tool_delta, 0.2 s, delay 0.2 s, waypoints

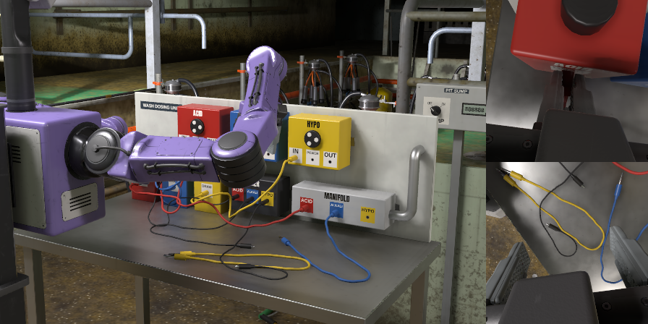R 28 333 1618, -13 98 17, 78 -1 63, 94. L -332 532 2133, 29 84 47, 85 0 -52, 13. Base. Camera 610, 0 22 98, 100 0 0

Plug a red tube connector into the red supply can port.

R501504502501500501500 L501499502500503500487 B500500500
